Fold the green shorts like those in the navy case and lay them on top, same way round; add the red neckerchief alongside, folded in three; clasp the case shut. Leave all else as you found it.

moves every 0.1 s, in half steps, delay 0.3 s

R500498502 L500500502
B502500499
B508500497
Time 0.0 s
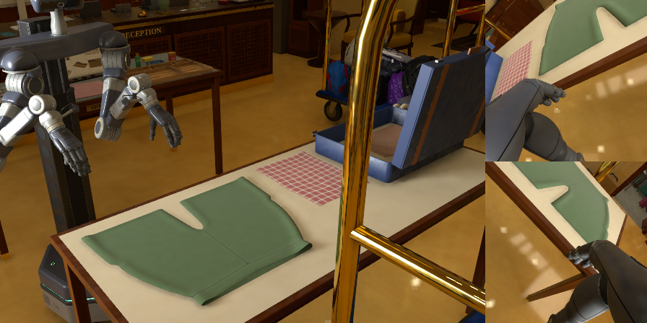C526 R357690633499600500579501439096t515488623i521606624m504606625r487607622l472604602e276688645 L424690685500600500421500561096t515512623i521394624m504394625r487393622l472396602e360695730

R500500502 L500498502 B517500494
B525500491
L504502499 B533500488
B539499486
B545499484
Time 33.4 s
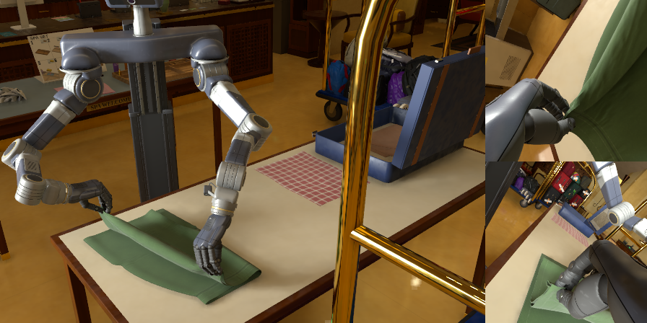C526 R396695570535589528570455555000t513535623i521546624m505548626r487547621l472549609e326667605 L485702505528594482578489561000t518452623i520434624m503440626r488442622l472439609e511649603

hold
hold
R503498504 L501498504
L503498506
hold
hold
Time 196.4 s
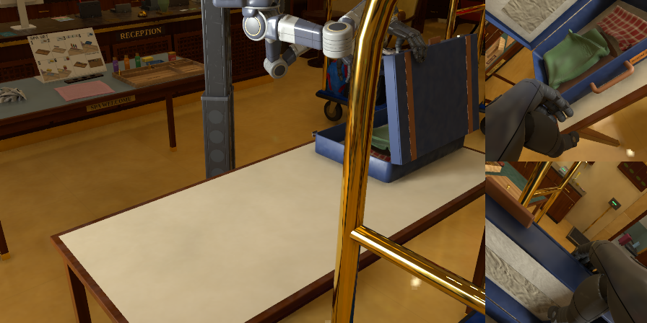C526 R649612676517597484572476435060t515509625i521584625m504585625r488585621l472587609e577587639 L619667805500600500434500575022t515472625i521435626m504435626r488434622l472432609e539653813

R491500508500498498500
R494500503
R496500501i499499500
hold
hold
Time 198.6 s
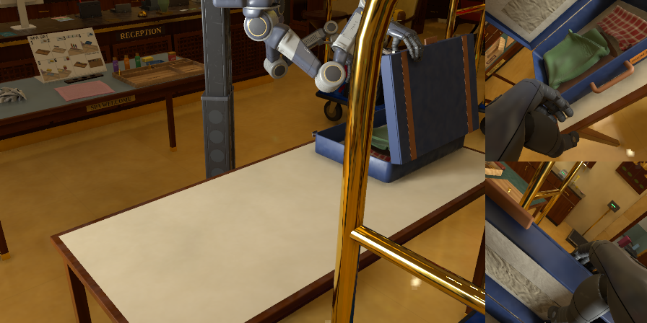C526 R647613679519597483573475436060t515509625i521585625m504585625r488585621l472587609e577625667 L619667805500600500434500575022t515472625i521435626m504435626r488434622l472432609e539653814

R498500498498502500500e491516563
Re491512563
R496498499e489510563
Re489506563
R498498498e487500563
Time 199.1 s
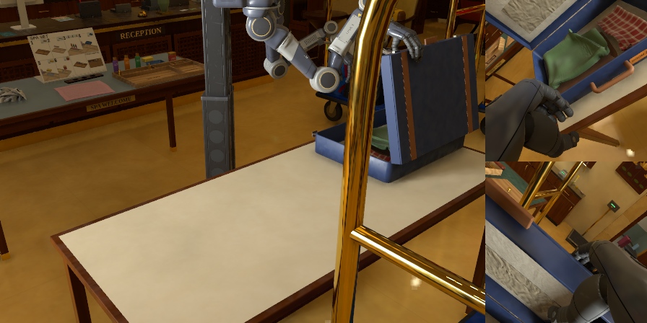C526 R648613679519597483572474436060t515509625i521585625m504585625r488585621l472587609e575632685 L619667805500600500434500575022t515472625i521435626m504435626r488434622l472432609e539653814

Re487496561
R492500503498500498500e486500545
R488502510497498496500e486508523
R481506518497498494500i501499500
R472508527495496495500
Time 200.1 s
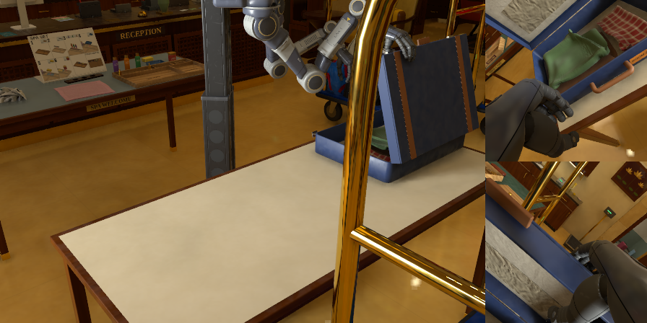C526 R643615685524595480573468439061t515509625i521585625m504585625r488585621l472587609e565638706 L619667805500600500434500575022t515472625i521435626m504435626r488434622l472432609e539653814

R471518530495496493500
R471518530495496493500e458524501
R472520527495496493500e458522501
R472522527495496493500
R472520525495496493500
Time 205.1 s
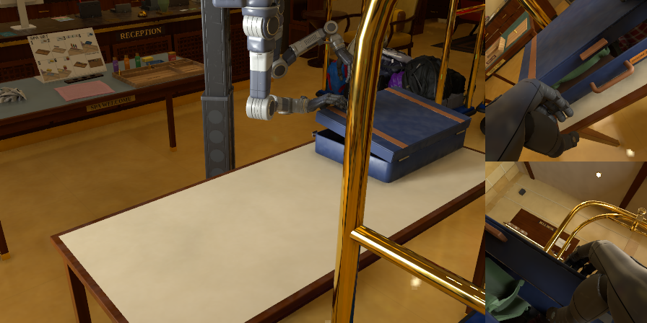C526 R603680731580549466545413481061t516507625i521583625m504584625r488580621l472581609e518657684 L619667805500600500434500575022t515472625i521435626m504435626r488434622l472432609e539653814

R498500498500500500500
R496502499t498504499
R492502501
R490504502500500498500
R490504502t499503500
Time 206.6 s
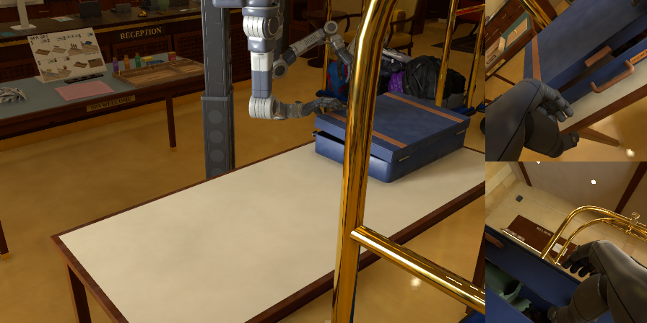C526 R598684733583544466541410483061t514509625i521585625m504585625r488585621l472587609e520657686 L619667805500600500434500575022t515472625i521435626m504435626r488434622l472432609e539653814

R493506505
R492506503t501503500
R492504503
R493504505t501503499
R493502505
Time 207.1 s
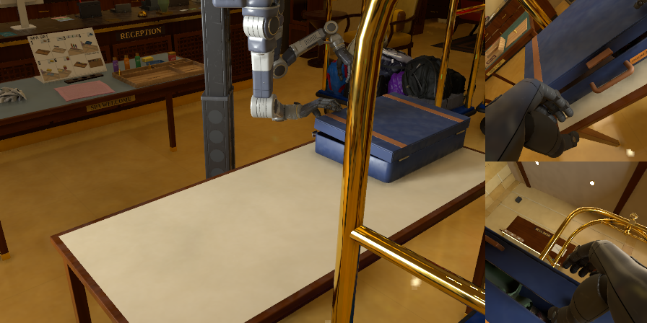C526 R596685734583543465540410483061t514509625i521585625m504585625r488585621l472587609e521657688 L619667805500600500434500575022t515472625i521435626m504435626r488434622l472432609e539653814

R492500503
R491502504t500499500
R491500506
hold
hold
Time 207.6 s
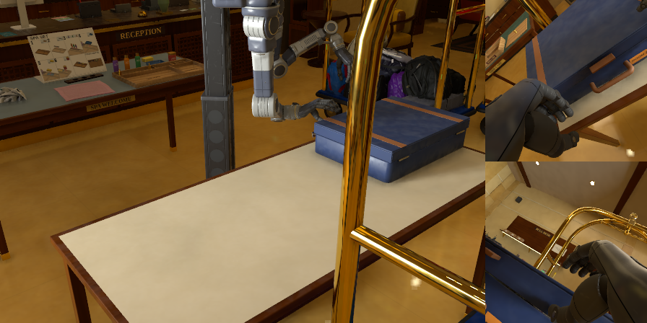C526 R595686736583543465540410483058t515511624i521585625m504585625r488586621l472587609e522657689 L619667805500600500434500575022t515472625i521435626m504435626r488434622l472432609e539653814

R498500498t500499500
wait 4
R499500496
hold
hold
hold
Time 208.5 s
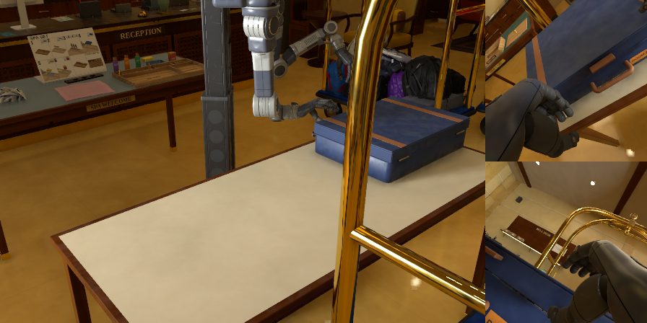C526 R594687737583544466540410483061t515509624i521585625m504585625r488586621l472587609e523657690 L619667805500600500434500575022t515472625i521435626m504435626r488434622l472432609e539653814

R494498503t500494500i500506500m500506500r500506500l500503500 L501498486t500499500i500501500m500501500r500502500l500501500
R493498507t500485500i500515500m500514500r500514500l500510497 L503498471500498500500
R492496510500502500500t500480499i500517500m500520500r500519500l500514494 L506498456500496500500
R488496512500502498500r500514500l500511495 L511496445500494500500
R486496515500502498500i500506499 L511496439500494500500
R486498513500502498500i500503499r500502500 L511498439502494498500
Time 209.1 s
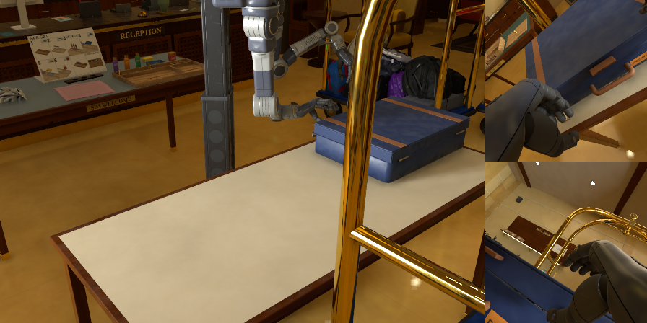C526 R594687738583544465540410483074t515502624i521592626m504592626r487592622l472591608e523657690 L619667802500600499433500575020t515471625i521435626m504436625r488435622l472433609e539653813

R486498513500502498500l500501500 L511498439502494498500
R486498511498502498500 L511498439500494500500
R486498511l500502499 L509498439500494500500
R487500508500502498500 L510498441500494500500
R487500506 L509500439500494498500
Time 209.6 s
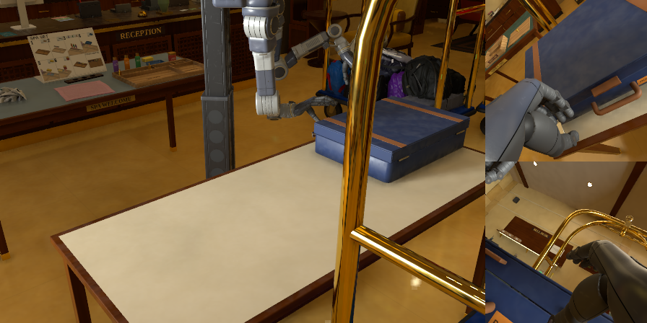C526 R591686742583542463538409483096t515488623i521604625m504606625r487607622l472603603e525656695 L623667787500600500429500571020t515471625i521436626m504436625r488436622l472433609e541654810

R485500509500502498500 L511500439500494498500
R485500507 L509502439500494500500
R487500504500502498500 L510504441
R487500504500502498500e492498514 L510504441500496498500e523494504
R485504505500502498500e482498513 L509506439500494498500
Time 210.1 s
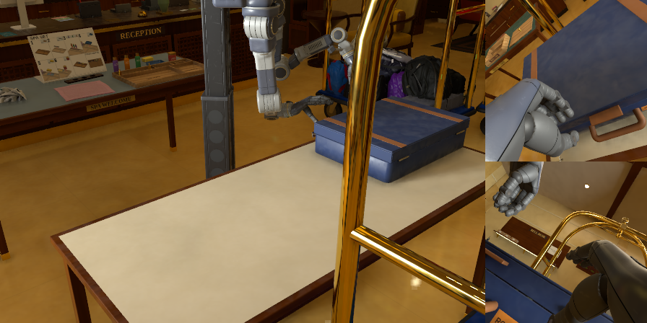C526 R587686745583540462536408483096t515488623i521604625m504606625r487607622l472605602e527656699 L626667770500600500425500566020t515471625i521436626m504436625r488436622l472433609e545654808

R484504503500502498500e480498514 L508508440500494500500
R484504501e480498514 L508510442500494500500
R484506501500502498500e476498514 L510514443500494498500
R482510499497502496500e473498519 L511520445500494498500
R481522495497504496500e471494530 L508532454
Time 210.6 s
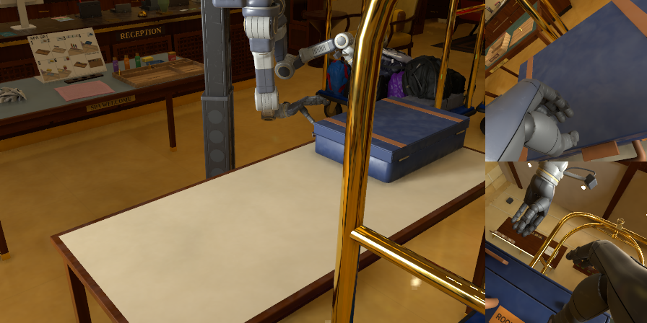C526 R584687746583539460535408483096t515488623i521604625m504606625r487607622l472605602e524655703 L629669754499600500422499563020t515471625i521436626m504436625r488436622l472433609e552652808

R480534491499504496500e469488542 L504542465498496500500
R482532491497502496500e475484543 L502540475
R484526493e482486536 L501528486
R491516496e491492520 L499514494
Re497498507
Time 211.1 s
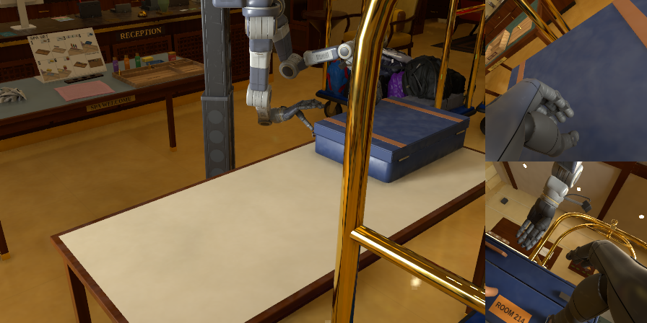C526 R579692745583536457531407483096t515488623i521604625m504606625r487607622l472605602e516653710 L632677741499600500419499559020t515471625i521436626m504436625r488436622l472433609e557651805

hold
hold
R498498498
hold
L498498498
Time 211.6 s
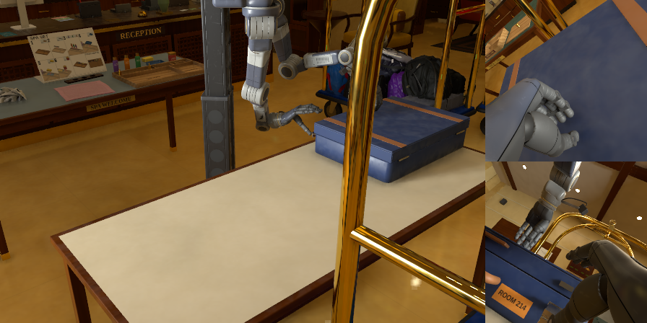C526 R577695745583535457531406484096t515488623i521604625m504606625r487607622l472605602e514651715 L632681739499600500419500558020t515471625i521436626m504436625r488436622l472433609e556652804

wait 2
L498496498
R498498498e499508492
Re495522481 Le508512501
R500498498e493534471 Le513520502
Re494542467 Le517524503
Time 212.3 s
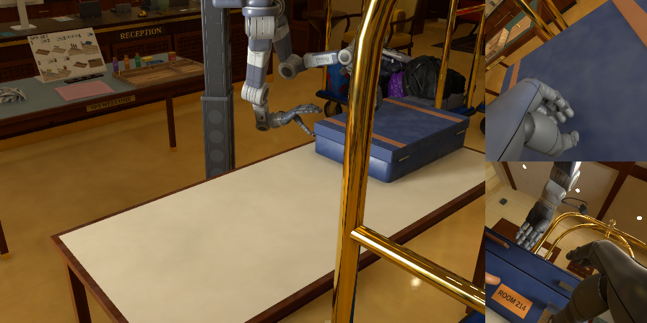C526 R577695745583535456531406484096t515488623i521604625m504606625r487607622l472605602e514651715 L632680739500600500419500559020t515471625i521436626m504436625r488436622l472433609e556652804

Re500546465 Le519526503
Re507544468 Le519526503
Re508540474 Le519524503
Re505532483 Le514520501
R498500500e504520489 L498500500
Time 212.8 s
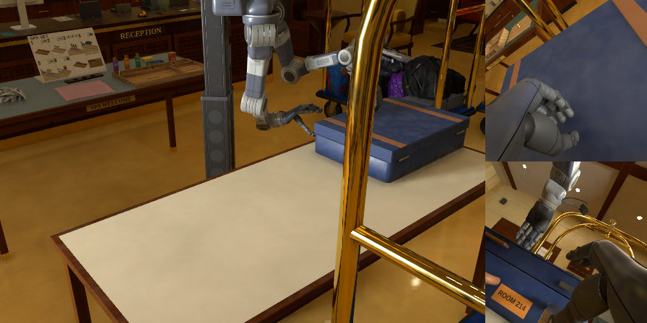C526 R577695745583535456531406484096t515488623i521604625m504606625r487607622l472605602e513661707 L632680739500600500419500558020t515471625i521436626m504436625r488436622l472433609e559657805

Re502508498
hold
hold
hold
hold
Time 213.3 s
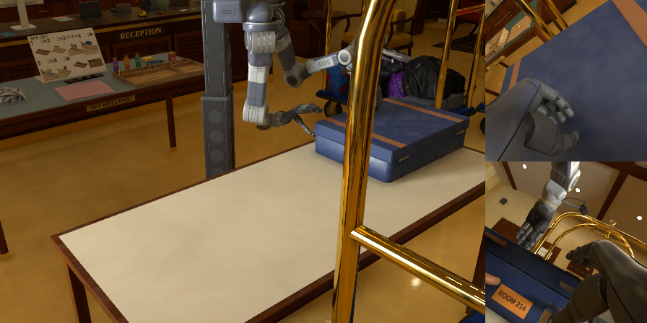C526 R577695745583535456531406484096t515488623i521604625m504606625r487607622l472605602e514668703 L632680739500600500419500558020t515471625i521436626m504436625r488436622l472433609e562661805

L498510498
L498520498
L498524498
L500522500
R500500498 L498524500
L498522500
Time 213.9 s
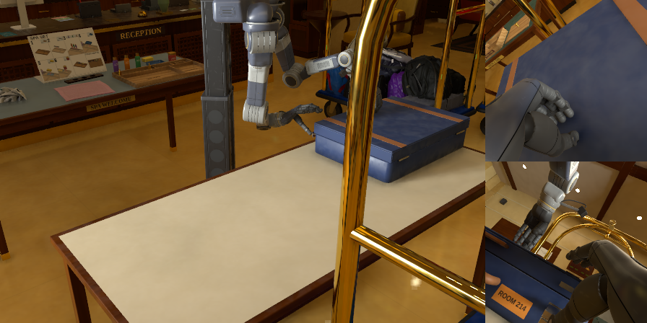C526 R577695745583535456531406484096t515488623i521604625m504606625r487607622l472605602e514668703 L632683739500600499419500559020t515471625i521436626m504436625r488436622l472433609e561662805

hold
L500520498t501500500i500500499
hold
L498518500502500500500t501499500
L498518500
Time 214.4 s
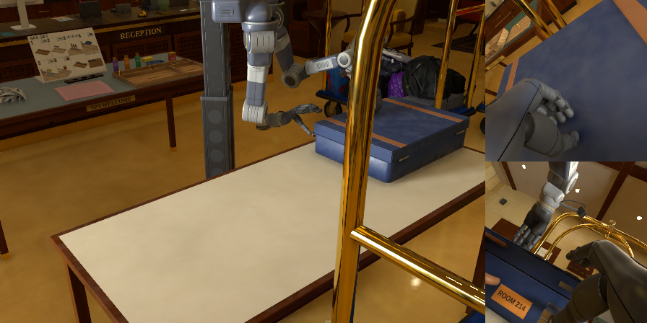C526 R577695745583535456531406484096t515488623i521604625m504606625r487607622l472605602e514668703 L632683739500600499419501559020t515471624i521436626m504436625r488436622l472433609e560662805

hold
Li500500501
hold
hold
L498520500t500498500
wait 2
R500502500t500507502i500493501m500493500r500492500l500495503
R500506500t500512502i500488501m500488500r500488500l500491505
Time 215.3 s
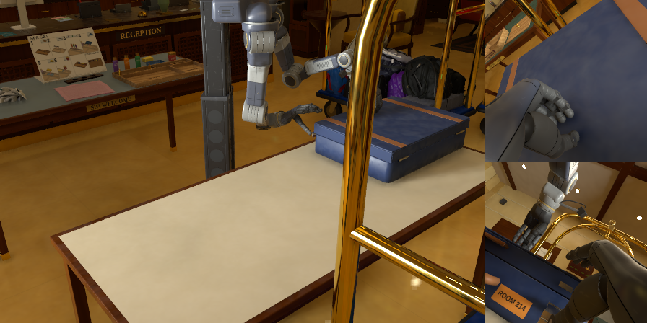C526 R577695745583535456531406484096t515488623i521604625m504606625r487607622l472605602e514668703 L632683739500600500419501559020t515471624i521436626m504436625r488436622l472433609e560662805

R502510498t500511501i500491500m500489500r500488500l500491504
R502512498t500510500i500495499m500490500r500495500l500492504 Li501499500
R500512500t500502499i500500499m500495500r500495500l500498501
R500512500t500503500i500498500m500496500l500497501
R502510500t500503500i500500499m500499500 Li500499500
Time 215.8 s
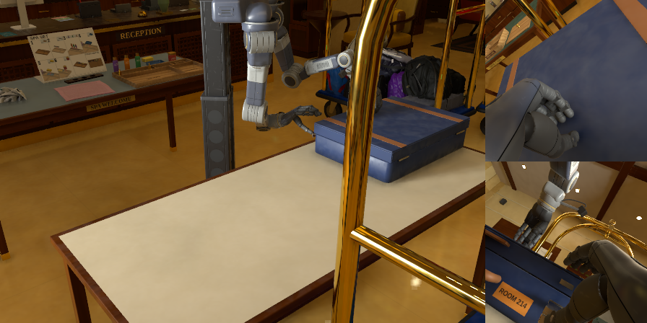C526 R577697744583534456531406484078t515500625i521592626m504594625r487594622l472595607e514667703 L632683739501600500419501559020t515471624i521436626m504436625r488436622l472433609e560662805

R502510498502498500500t500502500m500499500
R500512498t500505500i500499500m500498500
R500512498t499500500m500499500l501498501 Lt500498501
R502510500t500499500
R502512500m500501500l500501500 L500520498
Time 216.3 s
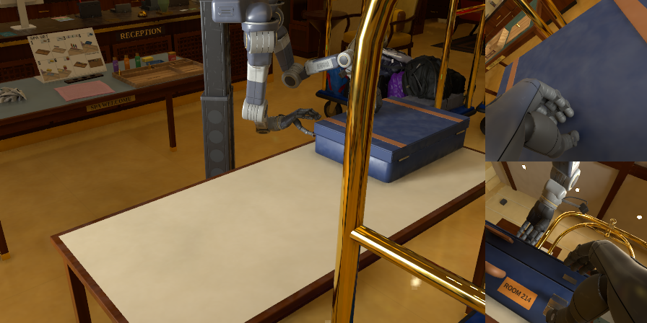C526 R577700745584534457531406484071t515505625i521591625m504590625r488590622l472591608e514667706 L632683739500600500419500559020t515471624i521435625m504436625r488436622l472433609e560662805

R500512498 L500520498i500501500
R501510496 Lt500499500
R503510495
R505508495 L500518498
R507506493 Lt500499499
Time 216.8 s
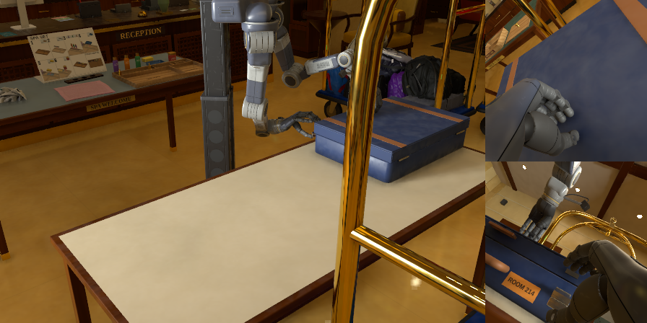C526 R577703744584534457530406484070t515505625i521589626m504589625r488590622l472591608e514666708 L632683739500600500419500559019t515470625i521435625m504436625r488436622l472433609e561662805

R508504490500498500500
R508502490
R508502490
R508502490 L498518500
R506500491 Li499499500m500499500
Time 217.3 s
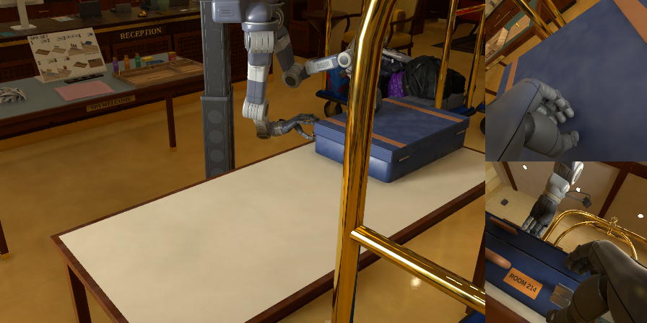C526 R578705743584534458531406484070t515505625i521589626m504589625r488590622l472592608e514666708 L632683739500600500419500559019t515471624i521436625m504436625r488436622l472433609e561662805

R506500491
R508500490
R508498490e510504488 L500518498
R506496491e512504488 L500520498i500499501
R503494493e506504491
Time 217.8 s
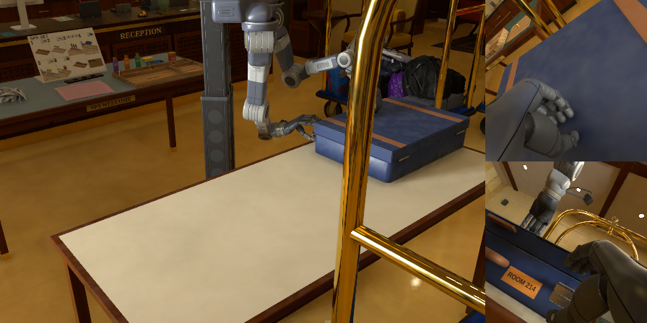C526 R580705740584535458531406484070t515505625i521589626m504589625r488590622l472592608e515667705 L632683739500600500419500559019t515471624i521436625m504436625r488436622l472433609e560662805

R500492498e505504493 Lt500498501
R498492500 Li501498501
R498490502
R500490502 Li501498500
R500488502 L500520500
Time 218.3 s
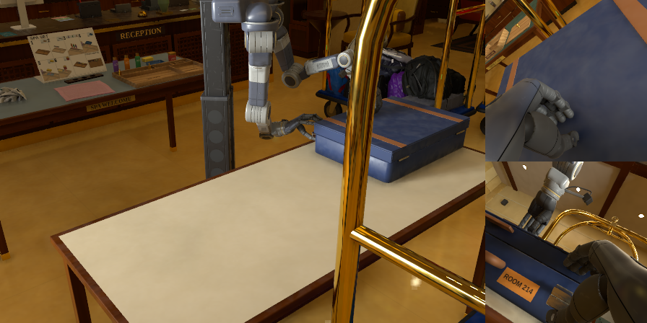C526 R581703739584534458531406484070t515504625i521589626m504589625r488590622l472592608e517668702 L632683739500600500419501559019t515471624i520437625m504435625r488436622l472433609e560662805

R498488502 Li500498500
R498488500t500503500 Li500499500
R500490500 Li499500500
R502490500500500498500t499504500
R502490500 Lt500499499i500501500
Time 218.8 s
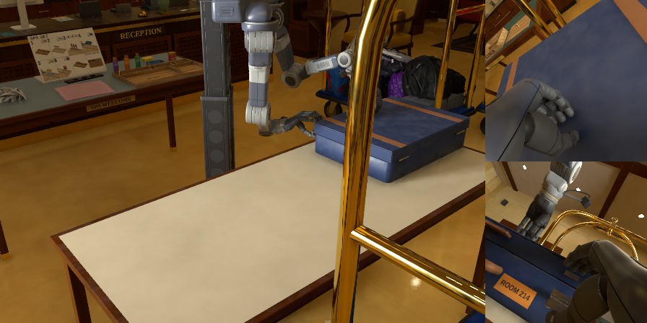C526 R580700740584534458531406484072t515502624i521589626m504589625r487590622l472592608e517668700 L632683739500600500419500559020t515470625i521435626m504435625r488436622l472433609e561662805

R502488500
R500488498
R502490498
R504490497 Lt500498500
R503490495t500501500
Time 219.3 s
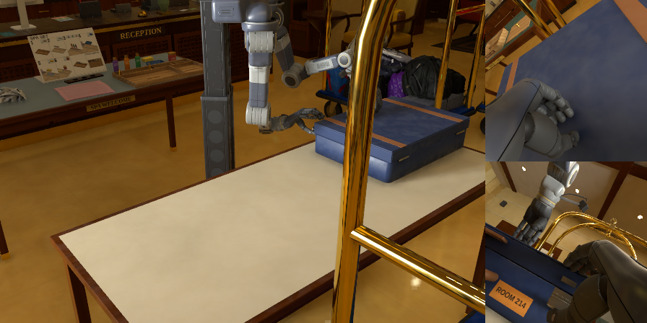C526 R580697740584534458530406484069t515505624i521589626m504589625r488590622l472592608e517669699 L632683739500600500419500559021t515471624i521436625m504435625r488436622l472433609e561662805

R503488495e508502490
R503490495e510502490 Lt500497500
R503490495t501500500e506502491
R503490495498500500500
R503490495
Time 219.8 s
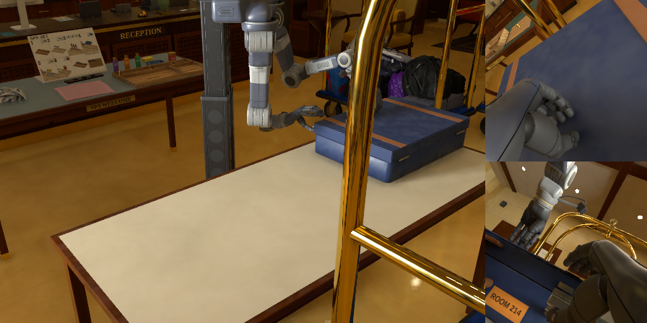C526 R581694740584534458530406484069t515505624i521589626m504589625r487590622l472592608e518669696 L632683739500600500419501559021t515472624i521436625m504435625r488436622l472433609e560662805

R505492495
R505492493t499500500
R505492493
R503494495
Lt499497500
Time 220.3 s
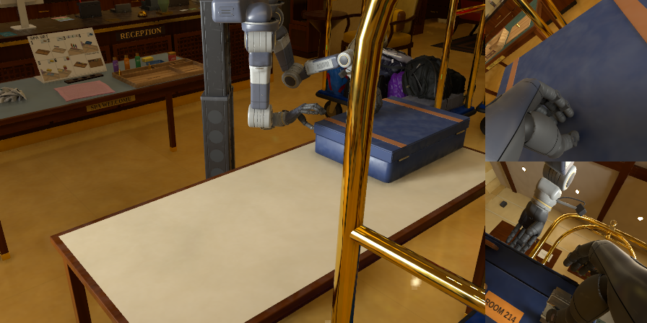C526 R581691739584534458530406485069t516505624i521589626m504589625r487590622l472592608e518669694 L632683739500600500419500559020t515471624i521436625m504435625r488436622l472433609e560662805

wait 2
Lt499497500i500501500
Rt500500501
R504502501
hold
Rt500500499
Rt500500499 Li499501499
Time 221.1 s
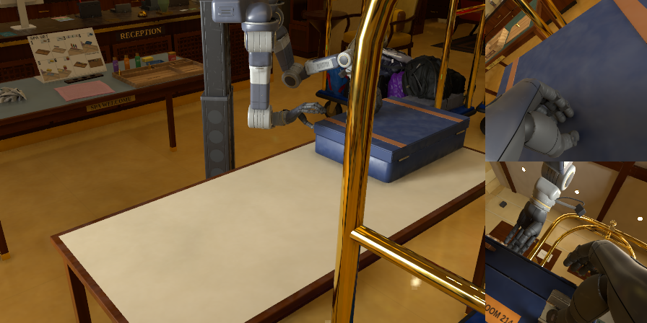C526 R582690738584533458530406485070t515504624i521589626m504589625r487590622l472592608e518669692 L632683739500600500419500559020t515471625i521436626m504435625r488436622l472433609e561662805

hold
R502500498
R504498497 Li501499501
R503496495500500498500
R503494493
R505494495
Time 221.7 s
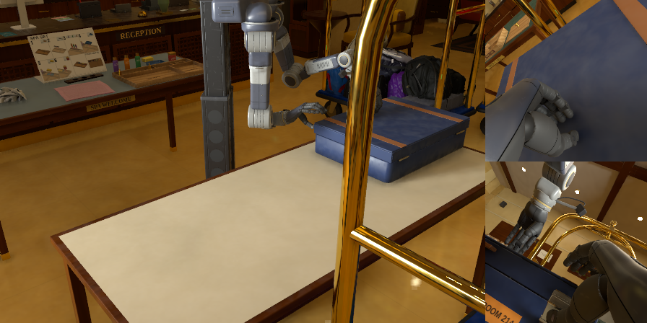C526 R582690738584533458530406485070t515504624i521589626m504589625r487590622l472592608e518669692 L632683739500600500419500559019t515470625i520437625m504435625r488436622l472433609e561662805

R505494495 Lt500498499i500499500
R505494493
R505494493
R505494493
R503494495 Lt500497500i500498500
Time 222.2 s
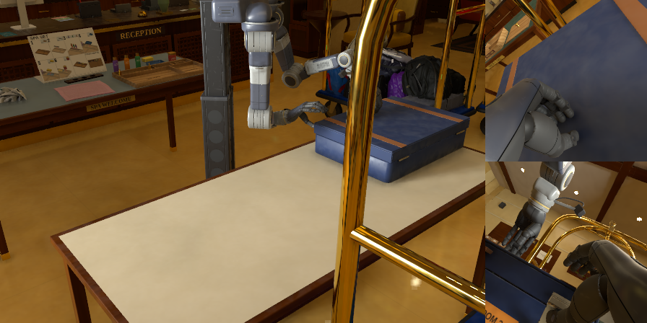C526 R583689737585533458529405485070t515504624i521589626m504589625r487590622l472592608e518669691 L632683739500600500419500559019t515471624i521437625m504435625r488436622l472433609e561662805

R503494495500502498500t500501501
R505494495
R505494493 Lt500498500i500498500
R505494493t500502500 Lt500495499i500501500m500501500
R507496493 Lt501492498i500504499m500502499
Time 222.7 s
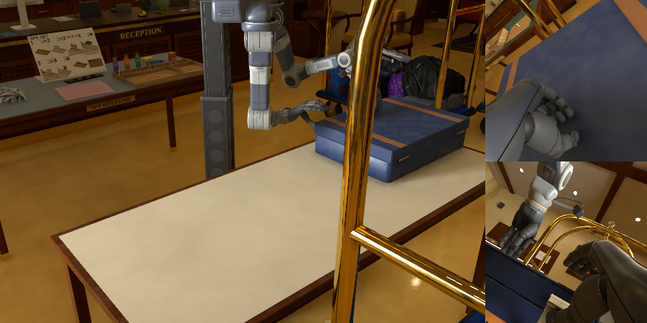C526 R584687736585532457528405485071t515503625i521589626m504589625r487590622l472592608e518669690 L632683739500600500419500559020t515471624i521436625m504435625r488436622l472433609e560662805

R507496493 Lt501491498
R505496495500498498500
R505496495t500499500 Lm500501500
R505496493 L500518498
R504498491 L498518498
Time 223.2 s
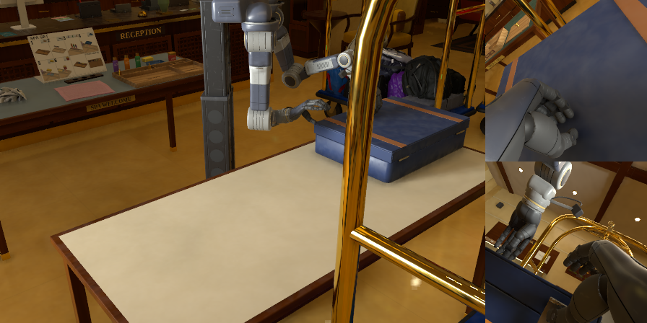C526 R585685734585532457528405485069t515505625i521589626m504589625r487590622l472592608e518670688 L632683739500600500419500559014t515467623i521438624m504437624r488436622l472433609e560662805

R506500491 Lt500500501
R508502490498502500500 L498520498t500502501i500499501m500499501
R510502488t498503500
R510502488 Lt499504501
Rt497505500 Lt499505502i500498501m500498501
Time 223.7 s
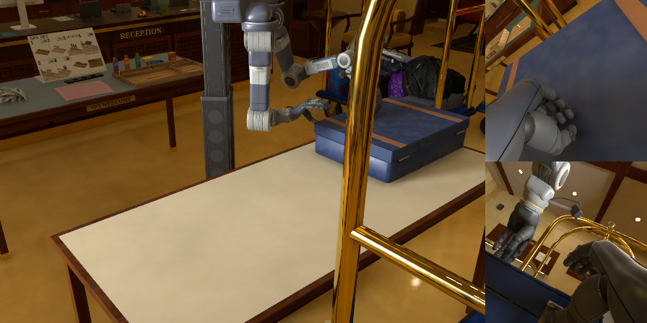C526 R586684733585531458528405485072t516502625i521589626m504589625r487590622l472592608e518670686 L632684739501600499419501559008t516462622i521439624m504438624r488436622l472433609e560662805

Rt497506500
Rt497507500 L498522500t499506502i500497501
Rt496508500
hold
Rt495509500 Lt499507502
Rt495510500
hold
R510502488t495511500
R512502486t494511500
R511502484t494512500 Li500497501
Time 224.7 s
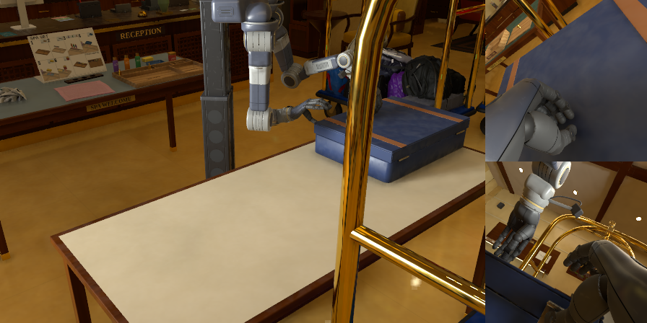C526 R586684733585532458529405485073t517501624i521589626m504589625r487590622l472592608e518670686 L632683739501600499419502559008t516462622i521439624m504438624r488436622l472433609e560662805

R513502483t494513500
R513502483
R513502483t494514500
R513500483t494515500
R513500481t494515500
R513500481t493516500
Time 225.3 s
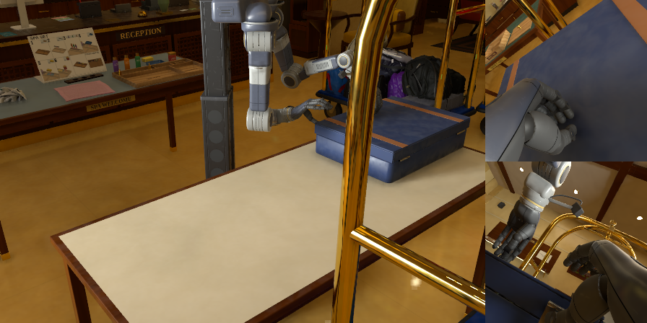C526 R587684732585533458529406485073t516501624i521589626m504589625r487590622l472592608e518670685 L632683738502600499419502559009t516462622i521438624m504437625r488436622l472433609e560662805

R513500481t493517500
R513502481t493518500
R513502483t493519500
Rt493520500
Rt494521500
